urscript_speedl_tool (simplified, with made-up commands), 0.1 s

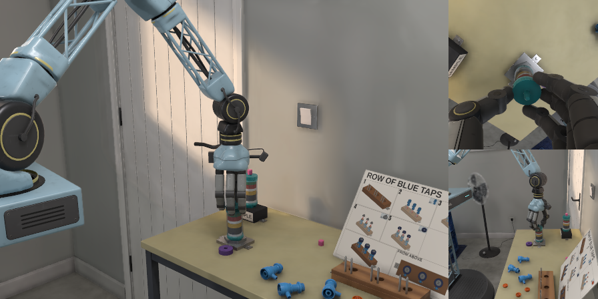R 13 536 1453, 0 100 -3, -10 -3 -99, 40, tips 0 -27 175, 30 24 178, 0 36 179, -30 10 174. Camera 1387, -1 25 97, 100 2 0

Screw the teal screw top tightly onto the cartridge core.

speedl(in_tool([0.011, 0.000, 0.003, 0.05, -0.03, 0.45]), a=5)
rq_move(213)
set_thumb([0.000, 0.000, 0.000])
set_index([0.000, 0.000, 0.000])
set_middle([0.000, 0.000, 0.000])
set_ring([0.000, 0.000, 0.000])
